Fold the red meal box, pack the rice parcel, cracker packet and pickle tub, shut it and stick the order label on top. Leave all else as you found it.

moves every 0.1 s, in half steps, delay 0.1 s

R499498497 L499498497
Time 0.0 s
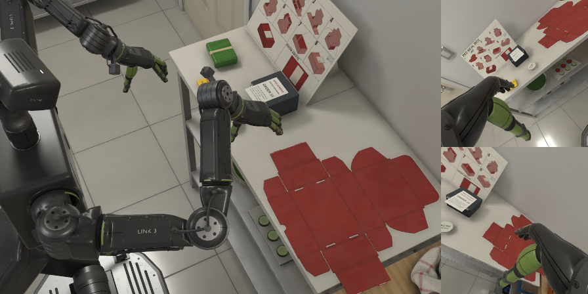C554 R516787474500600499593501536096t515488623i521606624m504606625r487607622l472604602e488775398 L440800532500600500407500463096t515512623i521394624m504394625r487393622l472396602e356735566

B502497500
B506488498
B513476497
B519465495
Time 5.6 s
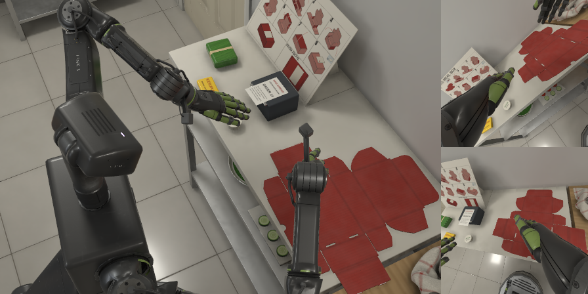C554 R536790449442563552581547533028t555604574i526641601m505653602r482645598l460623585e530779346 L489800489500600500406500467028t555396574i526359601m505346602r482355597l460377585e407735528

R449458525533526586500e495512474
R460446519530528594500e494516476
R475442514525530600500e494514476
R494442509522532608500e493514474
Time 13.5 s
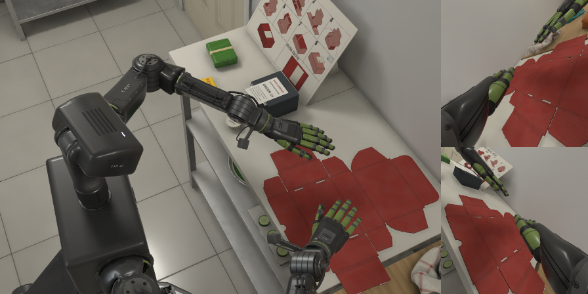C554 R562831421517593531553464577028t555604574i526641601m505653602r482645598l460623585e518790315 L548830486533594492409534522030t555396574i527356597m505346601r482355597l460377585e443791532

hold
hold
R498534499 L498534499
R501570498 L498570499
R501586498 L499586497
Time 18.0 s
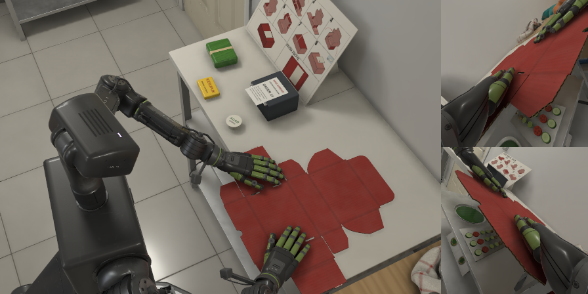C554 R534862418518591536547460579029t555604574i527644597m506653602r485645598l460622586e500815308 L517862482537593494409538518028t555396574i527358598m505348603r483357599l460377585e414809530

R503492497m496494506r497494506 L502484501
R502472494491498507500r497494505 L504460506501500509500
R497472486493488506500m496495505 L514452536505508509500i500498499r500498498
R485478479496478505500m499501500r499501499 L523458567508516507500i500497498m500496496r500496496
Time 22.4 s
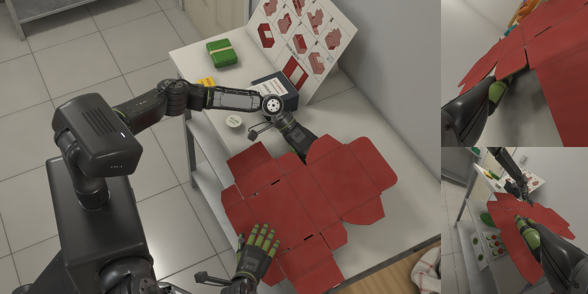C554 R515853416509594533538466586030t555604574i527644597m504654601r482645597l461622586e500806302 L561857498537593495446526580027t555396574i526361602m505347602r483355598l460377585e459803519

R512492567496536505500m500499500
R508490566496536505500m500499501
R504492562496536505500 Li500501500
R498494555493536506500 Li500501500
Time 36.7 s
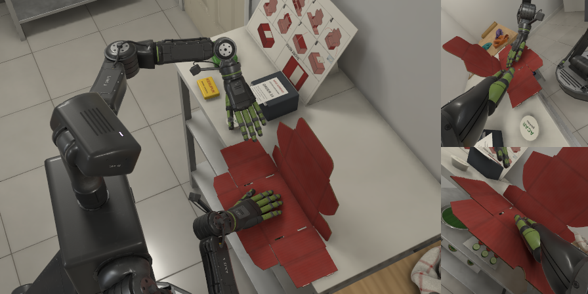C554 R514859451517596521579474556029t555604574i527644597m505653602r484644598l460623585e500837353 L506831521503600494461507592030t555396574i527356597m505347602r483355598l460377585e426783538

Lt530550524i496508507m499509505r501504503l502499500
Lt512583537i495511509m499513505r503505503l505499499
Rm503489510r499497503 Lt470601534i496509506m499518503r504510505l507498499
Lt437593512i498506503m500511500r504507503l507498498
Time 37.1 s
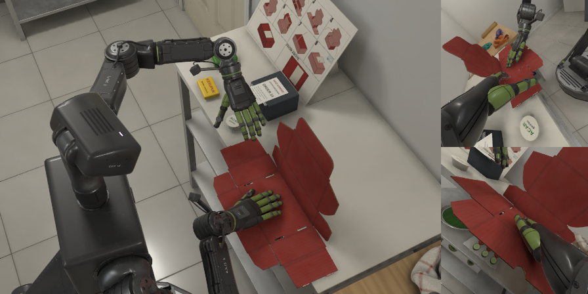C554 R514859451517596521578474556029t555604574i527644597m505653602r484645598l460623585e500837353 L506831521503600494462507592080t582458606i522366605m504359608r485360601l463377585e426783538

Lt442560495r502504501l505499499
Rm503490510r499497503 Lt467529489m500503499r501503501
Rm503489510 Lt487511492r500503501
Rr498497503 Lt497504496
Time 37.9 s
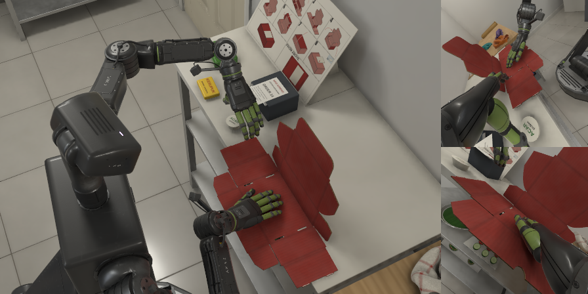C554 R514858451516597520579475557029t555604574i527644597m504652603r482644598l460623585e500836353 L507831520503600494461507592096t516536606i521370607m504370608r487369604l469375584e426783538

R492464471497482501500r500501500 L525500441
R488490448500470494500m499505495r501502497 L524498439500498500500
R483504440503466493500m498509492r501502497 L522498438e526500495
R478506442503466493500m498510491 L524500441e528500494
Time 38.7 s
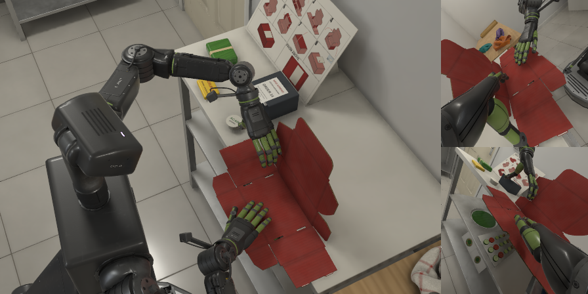C554 R508854434515595527550469581029t555604574i527644597m504653603r482644598l460623585e504826326 L518833497502600495461505592096t516536606i521370607m504370608r487369604l469375584e437784535

R463506453506466496500 L523512442502500501500
R460506454505466498500 L523516447
R454506458507466498500 L520530454504500501500
R448508462507466498500 L515542463
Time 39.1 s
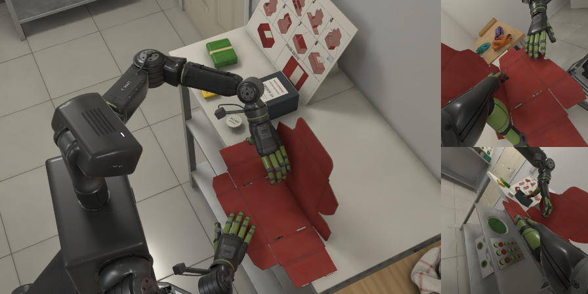C554 R499856423510593535523464590029t555604574i527644597m504653602r482644598l460623585e501817311 L524837483501600497460503592096t516536606i521370607m504370608r487369604l469375584e445786532

R441510464506466500500 L511550472504500500500
R443514469506468502500 L508552480504500500500
R465532484504482500500 L503546488e514510491
R489550500501496496500 L500536496e504508495
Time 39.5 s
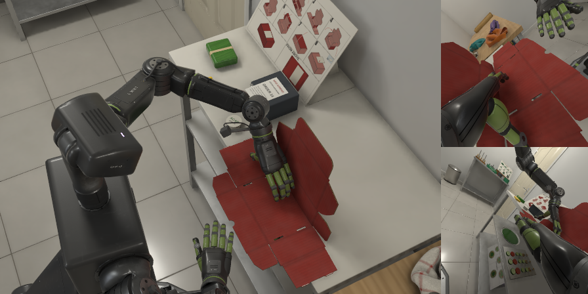C554 R487859417501591541501459591029t555604574i527644597m504653602r482644598l460623585e499809302 L526848478500600500460500592096t516536606i521370607m504370608r487369604l469375584e450791529

R498560506500502496500 L500530500
R503556510499504497500 L496534500t499500500m500501502
R517536522500510496500 L495534502
R531514536500516496500 Lt499499502m499501504
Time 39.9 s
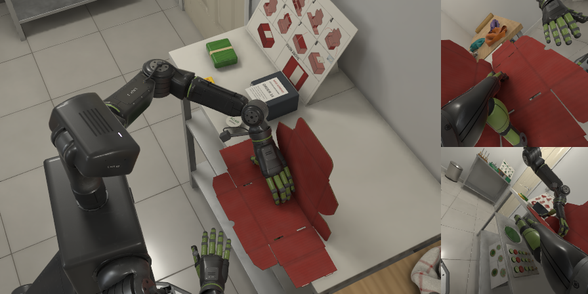C554 R486871418505591541501459591029t555604574i527644597m504653602r482644598l460623585e495816304 L527851477502600499460502591096t515537605i521370607m504368605r487369604l469375584e451792528

R538498541500520496500e498536532 Lm499502504
R537492538499518497500e503528531 Lt499498502
R523492524499510497500 Lt499498503m499504505
R508498507
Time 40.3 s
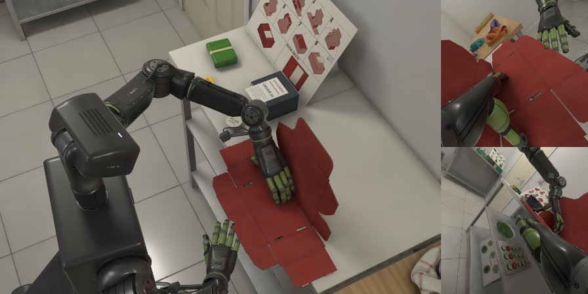C554 R494871426512591539512459591029t555604574i527644597m504653602r482644598l460623585e494823310 L527851478502600499460502592096t516537605i521370607m504367606r487369604l469375584e451792528

Lt499497503m499505505
Lt498497503m499506505
Lm499506506
Lm498507506
R506500502 Lt498497504
R507500503l500500501 Lm498508506
Lt498496504m498509506
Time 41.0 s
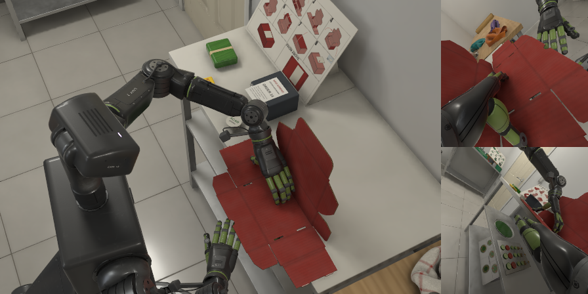C554 R494871426513591539512459591029t555604574i527644597m504653602r482644598l460623585e494824311 L527850477503600499460502591096t515537605i521370607m504367607r487369604l469375584e450792528

hold
Lt498496504m498510507
hold
R502488501l500500499 Li499500500
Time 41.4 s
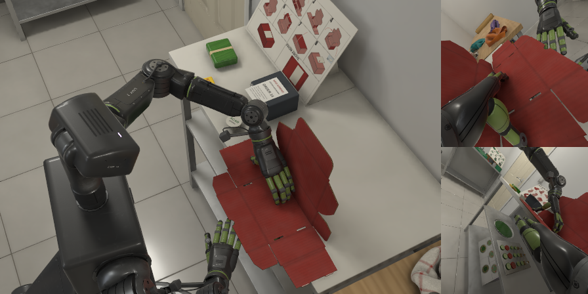C554 R495871426513591539512459591029t555604574i527644597m504653602r482644598l460623586e494824311 L527850477503600499460502592096t515537605i521370607m504367607r487369604l469375584e450792528

R502462501497502501500 Lm498511507
R505438504494506504500 Lt498495504
R507426509490510509500l500501499 Lm498512507
R511426515486512509500l500501499
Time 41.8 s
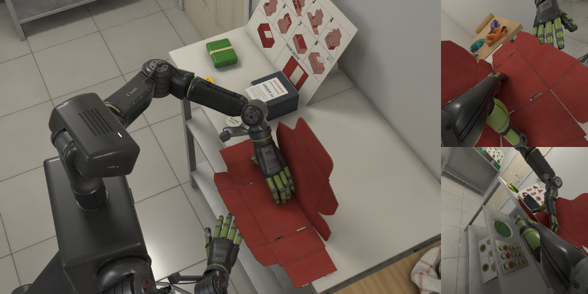C554 R495862427512593536516463591029t555604574i527644597m504653602r482644598l460621587e497822312 L527850477503600499460502592096t515537605i520370607m504367607r487369604l469375584e450792528

R518432520480518512500 Lt497495505m498513508
R526442527480524512500l499504496e554498575 Li501501501
R530458533479528509500r499501500e549502588 Lm499513508
R535476536480530507500l498505495 Li501500500m500514508
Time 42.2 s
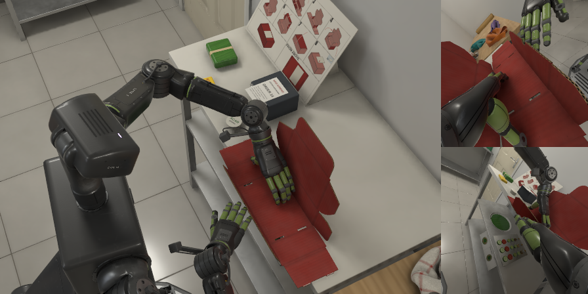C554 R497849430507597521533478592029t555604574i527644597m504653602r484643600l462620588e507820323 L527850477503600499460502591096t515537605i520370607m503368607r487369604l469375584e450793528

R539490537480528507500r497503497l498504495
R536502534484522507500r496502497l499501499
R531510525490514504500r495503496l500499501 Lm500515508
R526520515495508502500r495503495l500499501 Lm500515508
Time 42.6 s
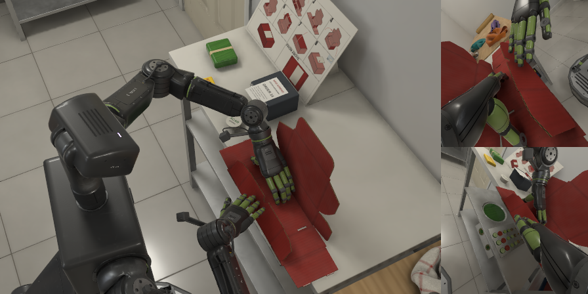C554 R503847437505600508549490587029t555604574i527644597m504653602r486642601l460624584e513821340 L527850477503600499459502591096t515537605i521370607m503368607r487369604l469375584e450792528

R524524510r494504494l500499501 Lm501516508
R519524506497504503500r494504494
R517522505r493504493
Rr493504494 Lt499495505m504516508
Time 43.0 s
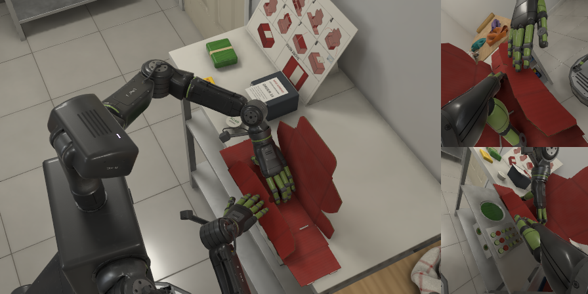C554 R505849438506599509550489586030t555604574i527644597m505654601r485643600l460623585e513822342 L527850477503600499459502591096t514537605i521370607m501368607r487369604l469375584e450792528

Rr492504493
Rr492504493 Lm505517508
Rr492504493 Lt500495505
Rm500498502r492504492 Lm506517508
Rr491504492
Rm500498503r491505490 Lm506518508
Rm500497503r491506489 Lt499494505m507518508
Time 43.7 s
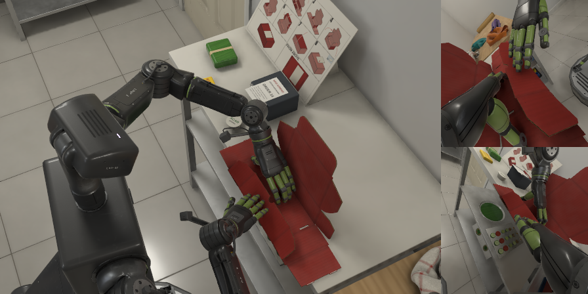C554 R505850438507599510550488586030t555604574i527644597m504655600r484644599l460623585e512823341 L528850477503600499458502591096t515537605i521370607m502368607r487369604l469375584e451793528

Rm500497504r491506488
Rr493505489 Lm507519508
Rm499497504r496504490 Lt499494505
Rm498497503r497504490
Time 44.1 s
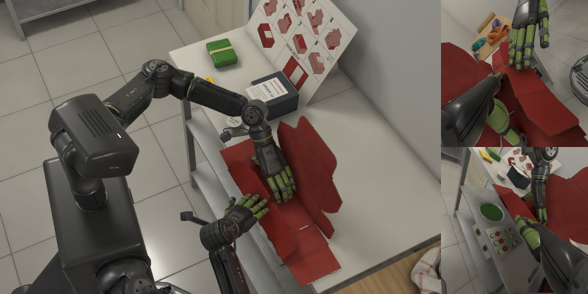C554 R506850438507599510550488586030t555604574i527644597m506654601r477649591l460623585e512823341 L528850478503600499458503591096t515537605i521370607m503369607r487369604l469375584e450793528

Rm497498502r502501497
Rm496498503r506495510 Lm506519508
Rm496497503r507492514
hold
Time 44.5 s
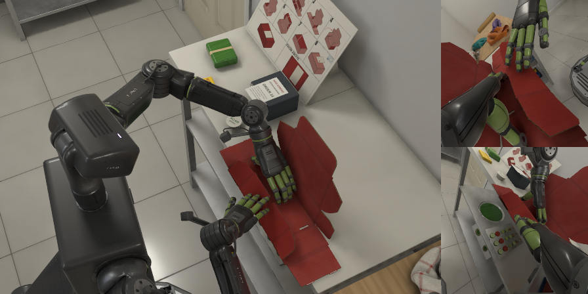C554 R506850438507599510550488586030t555604574i527644597m507654601r477652586l460623585e512823341 L528850477503600498458503591096t515537605i521370607m503369607r487369604l469375584e450793528

Rm495498502r502497504
Rm495497503r502497503 Lm506520508
Rm494497503r502497504 Lt498493505
hold
Rm494497503
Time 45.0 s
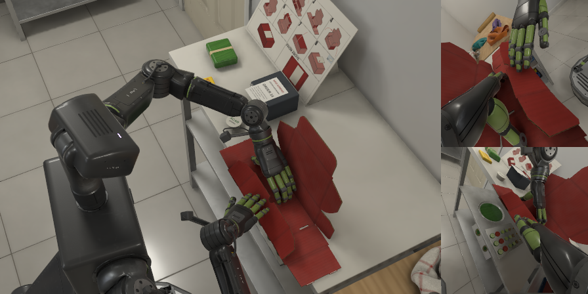C554 R506849438507599511550487586029t555604574i527644597m506654601r482647595l460623585e512823341 L528850477503600498458503591096t515537605i521370607m504370607r487369604l469375584e450793528

Rr501496505 Lm506519509
Rm493497504
hold
Lm505519509
Rm493498502r500496504 Lt499493506
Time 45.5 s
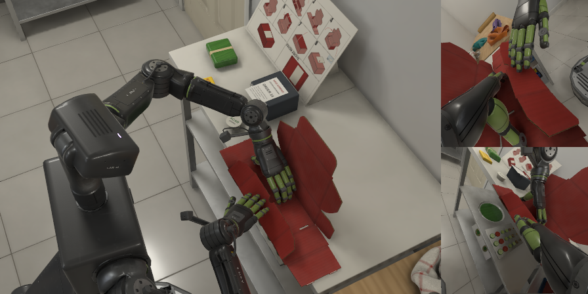C554 R506849439507599511550487586029t555604574i527644597m505653603r483646597l460623585e512823341 L528850478503600498458503591096t514537605i521370607m505370608r487369604l469375584e450793528

Rr500496504
hold
Rr500496505
Rm493498501 Lt500493506
hold
Rr500496504
Rm493497502
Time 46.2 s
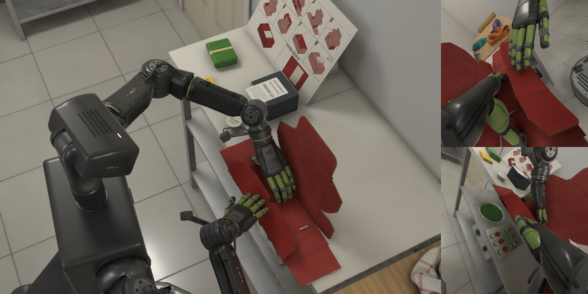C554 R506849439507599510550487586029t555604574i527644597m504653602r482645597l460623585e512823341 L528850478503600498458503591096t515537605i521370607m505370608r487369604l469375584e450793528

Lm504519509
Rm493497503
Rm493496504
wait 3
Rm494496504 Lm504519508
Rr501496504
hold
hold
Rr501496505
hold
hold
Rm494497504
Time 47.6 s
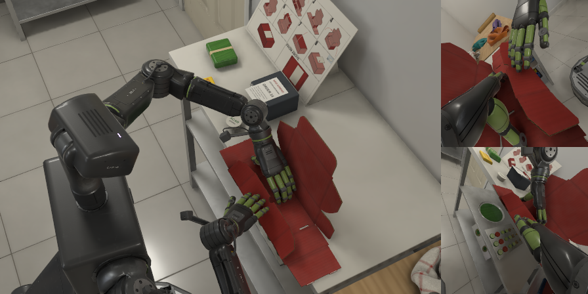C554 R506849439507599511550487586029t555604574i527644597m504652602r482645598l460623585e512823342 L528850477503600498458503591096t515537605i521370607m504370608r487369604l469375584e450793528

hold
Rm494498503r500496504 Lt499492506
Rm494498502
Rm494497503
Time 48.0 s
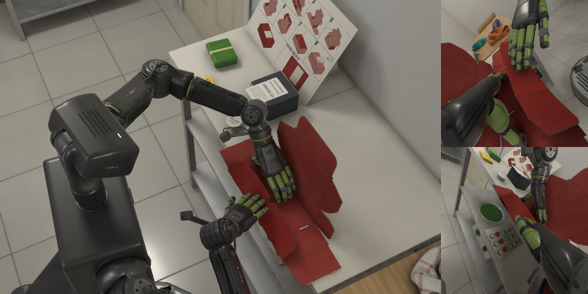C554 R506849439507599510549487586029t555604574i527644597m504653603r483645598l460623585e512823341 L528850477503600498458503591096t515537605i521370607m504370608r487369604l469375584e450793528

Rm494495504
Rm494497503 Lm504518508
Rm494498502r500497504
Rm494499501
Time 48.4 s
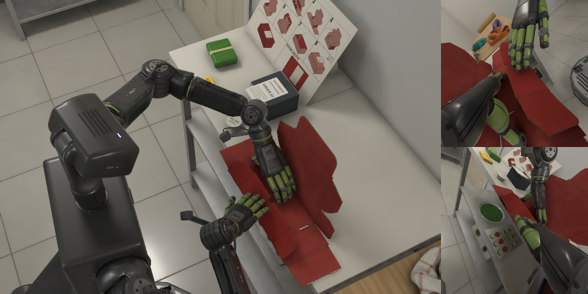C554 R506849439507599511549487586029t555604574i527644597m504653603r483644598l460623585e512823341 L528850477503600498458503591096t515537605i521370607m504370608r487369604l469375584e450793528

Rm494498501r500497503
Rm494498502r500498502 Lt500492506
Rm494499501
Rr500496504
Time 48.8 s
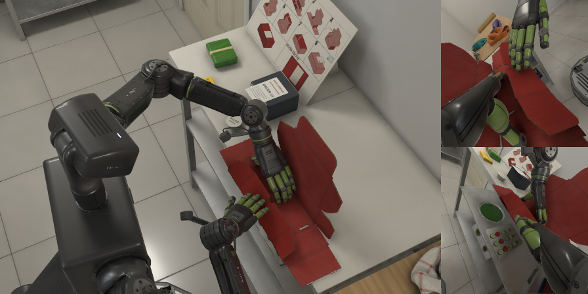C554 R506849439507599510550488586029t555604574i527644597m504653602r483645597l460623585e512823341 L528850477503600498458503591096t515537605i521370607m504370608r487369604l469375584e450793528

Rm494499500
Rm494500500
Rm494499500
Rm494498501 Lt500492507
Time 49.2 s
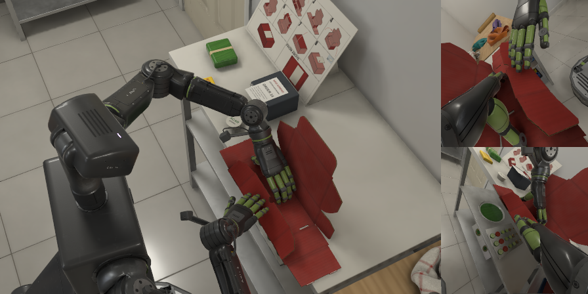C554 R506849439507599510550488586029t555604574i527644597m504654602r483645597l460623585e512823341 L528850477503600498458503591096t515537605i521370607m504370608r487369604l469375584e450793528

hold
Rr499496505
Rm494497503
Rm494498502
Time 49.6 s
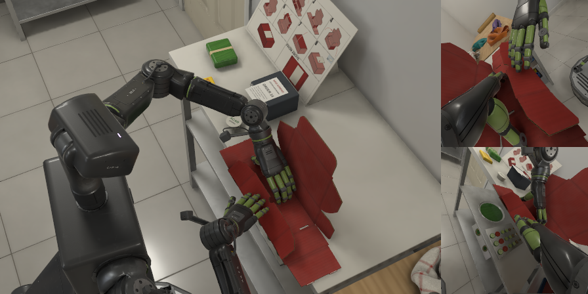C554 R506849439507599510550488586029t555604574i527644597m504654601r483645597l460623585e512823342 L528850478503600498458503591096t515537605i521370607m504370608r487369604l469375584e450793528

Rm495498502r499496504
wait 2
R509512499m495498503
R497496490493500508500
R485482479495494507500m495497503r498496504
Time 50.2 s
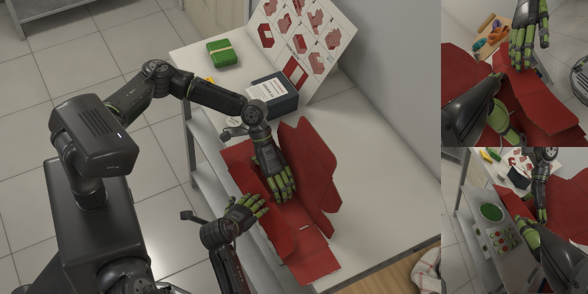C554 R505849438507599510550488586029t555604574i527644597m503654602r483645597l460623585e512823342 L528850478503600498458503591096t515537605i521370607m504370608r487369604l469375584e450793528

R480484468499484504500 Lm503518508
R485492462504476500500m502500500 Lt498491507
R491502458506470500500m504502498
R494508455506468500500m505502498r500501499
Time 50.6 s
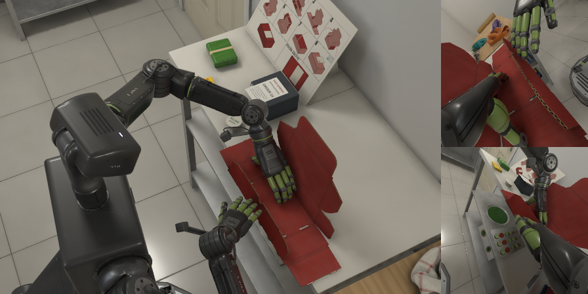C554 R502846431506599512537486592028t555604574i527644597m500652604r481641601l460623585e512820334 L528850478503600498458503591096t516537605i521370607m505370608r487369604l469375584e450792528

R497514454506468500500r501503497 Lt498491507
R498512450504470501500
R510474448502478507500e499428433 L488536502507504505500
R523432449499488514500 L488536502508504501500t498491507
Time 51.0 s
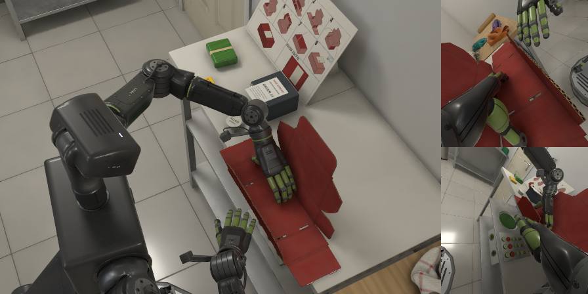C554 R501848421502599517514483598029t555604574i527644597m504653602r482644598l460623585e509811316 L528850478503600498458503591096t515537605i521370607m505370608r487369604l469375584e450792528

R533424444494496519500r500501499 L488536502507504498500t498491507m502517508
R539438440494500519500 L488534502507504498500
R553454448496510520500 L488534502510504497500t498491507
R564466459497518518500 L490534503508504497500
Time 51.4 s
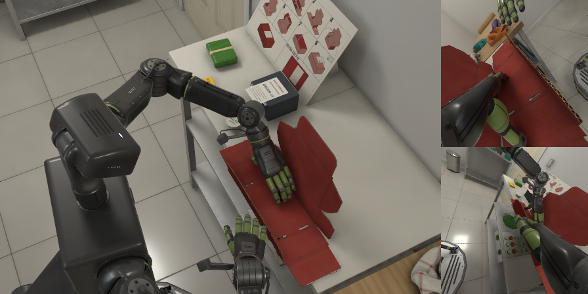C554 R507833408490598515514487598029t555604574i527644597m505653602r482645597l460623585e508794304 L528850477509600501458503591096t514537605i521370607m504370608r487369604l469375584e449792529

R569476472496522516500 L490534503507504498500
R572482481494524515500 L492534503507504498500
R575486491495526513500 L492534503t500491507
R575490495496530511500 Lm504517507
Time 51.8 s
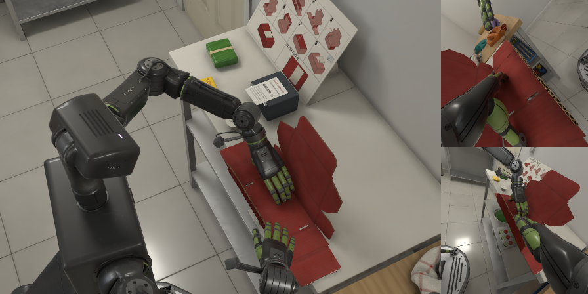C554 R522828402481597515532492594029t555604574i527644597m504653602r482645597l460623585e505789299 L528850477515599504459503591096t514537605i521370607m503370608r487369604l469375584e447792530

R574500504498530510500
R575510511503528510500
R574516514503528510500 Lm505516507
R574516514503530510500e517508522 Lt501491507
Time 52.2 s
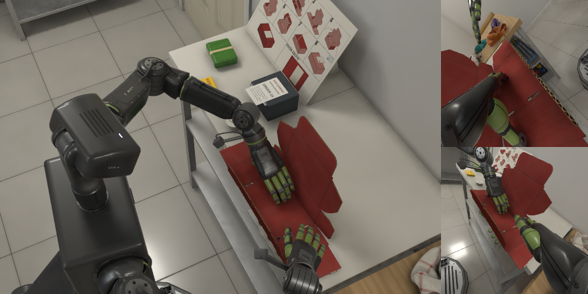C554 R538828402476595520552495585029t555604574i527644597m504653602r482645597l460623585e508790302 L528851477515599504459502591096t514537605i521370607m503370608r487369604l469375584e446792530

R574516514503528510500e520504525 Lm505516508
R574514514503528508500
R572514514503530508500
R568514514503528508500
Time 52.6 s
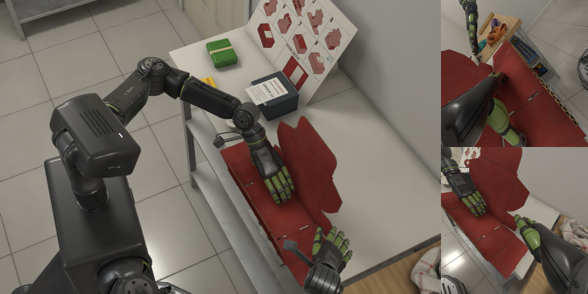C554 R554831405474593528570498572029t555604574i527644597m504653602r482645597l460623585e512791308 L528850478515599504459502591096t514537605i521370607m504370608r487369604l469375584e446792530

R542508508502516505500
R514502503 Lt501491508i500501501m505515508
hold
hold
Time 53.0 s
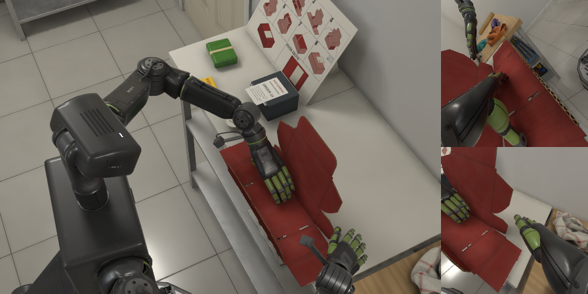C554 R561833407474591532577500564029t555604574i527644597m504653602r482645597l460623585e515793312 L528850478515599504459502591096t515537605i521370607m504370608r487369604l469375584e446792530

Lm505515507
Lt500490507
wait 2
R499500502t505498501i500499501
Rt524479509i498496503m500497502r501499501
Rt529446525i497494505m500494503r502497502l502500500 Lt500490508
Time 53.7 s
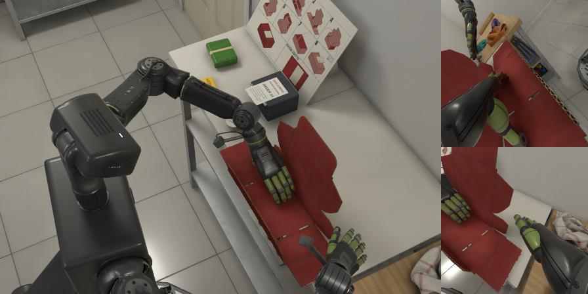C554 R561833407474591532577499564029t556604575i526644597m504653602r482645597l460623585e515793312 L528850478515599504459503591096t515537605i521370607m504370608r487369604l469375584e446792530

Rt509414538i496492507m500483506r504491506l505501499 Lm505514507
Rt466398532i496490507m499483504r504491505l508502498
Rt435410510m499489501r503490504l507502499
Rt443444494m500495499 Lm505514506
